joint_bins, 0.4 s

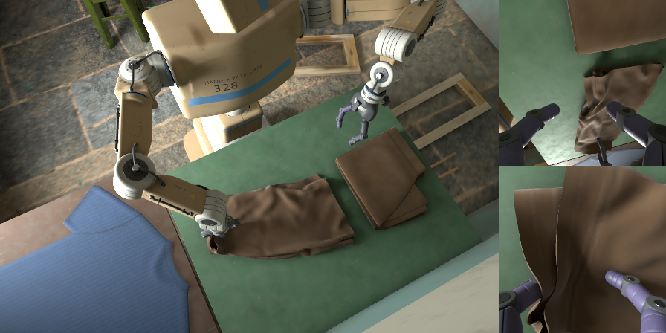R joints 101 27 -115 83 -68 11 62, 447 -250 21, 0 4 -100, 8 100 4, 52, tips 0 -35 146, 0 34 146. L joints 122 53 -98 124 -70 19 -17, 372 221 199, 17 -34 -92, 98 -5 20, 53, tips 0 35 146, 0 -34 147. Torso joints 448. Base. Camera 635 -254 1159, -29 15 -94, 44 90 1

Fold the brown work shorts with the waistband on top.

124 127 127 125 131 126 126 107 128 128 128 128 128 128 128 128 128 127 128 128 128 107 128 128 128 128 128 128 128 128 128 128
